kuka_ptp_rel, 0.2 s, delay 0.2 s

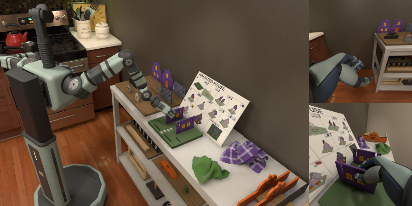R joints 133 32 -13 108 46 30 97, 450 -584 86, 65 -32 -69, -41 -91 3, 1, tips 13 36 104, 19 49 105, 3 49 104, -10 55 102. L joints 105 103 65 116 34 -19 -56, 405 332 79, 0 -70 -72, -100 0 0, 33, tips 13 -16 104, 18 -62 105, 3 -63 105, -10 -63 102. Torso joints 727. Base. Camera -637 -1173 943, 70 47 -54, 57 -82 3

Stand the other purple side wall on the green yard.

R: GRIP(3.1)
R: SET_thumb({thumb_x 0.0, thumb_y -1.0, thumb_z -0.3})
R: SET_index({index_x 0.0, index_y 1.0, index_z 0.0})
R: SET_middle({middle_x 0.0, middle_y 1.0, middle_z 0.0})
R: SET_ring({ring_x 0.0, ring_y 1.0, ring_z 0.0})
L: PTP_REL {A1 1.28, A2 -1.61, A3 2.02, A4 -5.92, A5 2.35, A6 -1.83, A7 0.88}
L: GRIP(33.7)
